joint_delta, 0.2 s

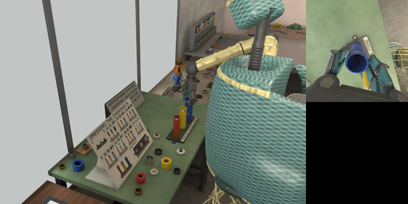R joints 129 76 29 116 -92 -65 154, 579 -500 154, 1 1 -100, -87 48 -1, 62. Torso joints 826. Base. Camera -237 1031 1064, 52 -71 -47, -81 -59 0

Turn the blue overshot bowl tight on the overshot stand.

R506497490502498494357500
